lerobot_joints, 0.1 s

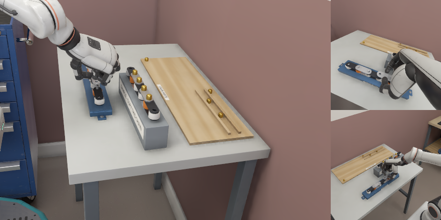R joints 14 -20 137 35 45 -49, 480 50 913, -1 40 -92, 100 1 -1, 8, tips 24 45 155, 25 84 157, 9 64 89, -15 61 79, -31 59 72. Torso joints 364. Base. Camera 373 -928 1392, 28 81 -51, 96 -28 8
{"j1.pos": 14.1, "j2.pos": -19.8, "j3.pos": 137.1, "j4.pos": 34.8, "j5.pos": 45.2, "j6.pos": -49.3, "grip.pos": 6, "thumb_x.pos": 24.3, "thumb_y.pos": 45.2, "thumb_z.pos": 154.9, "index_x.pos": 25.2, "index_y.pos": 84.2, "index_z.pos": 157.0, "middle_x.pos": 9.4, "middle_y.pos": 64.4, "middle_z.pos": 89.3, "ring_x.pos": -14.5, "ring_y.pos": 61.2, "ring_z.pos": 79.1, "little_x.pos": -31.4, "little_y.pos": 59.5, "little_z.pos": 72.5, "t1.pos": 363.5, "forward.pos": 0.0, "left.pos": 0.0, "turn_left.pos": 0.0}

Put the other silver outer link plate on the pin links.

{"j1.pos": 15.8, "j2.pos": -17.9, "j3.pos": 136.1, "j4.pos": 36.2, "j5.pos": 48.4, "j6.pos": -52.8, "grip.pos": 0, "thumb_x.pos": 24.7, "thumb_y.pos": 55.0, "thumb_z.pos": 151.4, "index_x.pos": 27.0, "index_y.pos": 75.9, "index_z.pos": 152.8, "middle_x.pos": 9.4, "middle_y.pos": 64.5, "middle_z.pos": 89.3, "ring_x.pos": -14.9, "ring_y.pos": 61.7, "ring_z.pos": 78.7, "little_x.pos": -30.8, "little_y.pos": 59.4, "little_z.pos": 72.6, "t1.pos": 363.5, "forward.pos": 0.1, "left.pos": 0.1, "turn_left.pos": 0.0}
